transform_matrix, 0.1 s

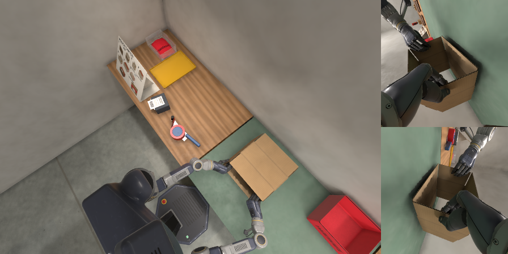R 504 -183 113, 85 7 -52, -2 100 9, 0, tips 15 36 123, 21 48 125, 3 48 125, -12 49 122, -28 49 109. L 505 80 117, 91 4 -42, 1 100 9, 0, tips 15 -38 124, 22 -49 125, 4 -50 125, -12 -50 122, -28 -49 109. Base. Camera 247 67 1266, 17 29 -94, 79 -61 -4
right matrix: -0.520 -0.023 0.854 0.504 0.068 0.995 0.068 -0.183 -0.852 0.094 -0.516 0.113; gripper: 0.000; thumb: 0.015 0.036 0.123; index: 0.021 0.048 0.125; middle: 0.003 0.048 0.125; ring: -0.012 0.049 0.122; little: -0.028 0.049 0.109
left matrix: -0.421 0.005 0.907 0.505 0.088 0.995 0.035 0.080 -0.903 0.095 -0.420 0.117; gripper: 0.000; thumb: 0.015 -0.038 0.124; index: 0.022 -0.049 0.125; middle: 0.004 -0.050 0.125; ring: -0.012 -0.050 0.122; little: -0.028 -0.049 0.109
base: 0.000 0.000 0.000

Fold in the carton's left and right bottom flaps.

right matrix: -0.589 -0.007 0.808 0.499 0.046 0.998 0.043 -0.181 -0.807 0.063 -0.588 0.141; thumb: 0.020 0.074 0.102; index: 0.018 0.026 0.113; middle: 0.005 0.037 0.119; ring: -0.011 0.043 0.119; little: -0.027 0.048 0.109
left matrix: -0.497 0.012 0.868 0.500 0.052 0.999 0.016 0.084 -0.866 0.053 -0.497 0.146; thumb: 0.020 -0.078 0.100; index: 0.018 -0.025 0.112; middle: 0.005 -0.041 0.120; ring: -0.012 -0.045 0.120; little: -0.026 -0.047 0.108
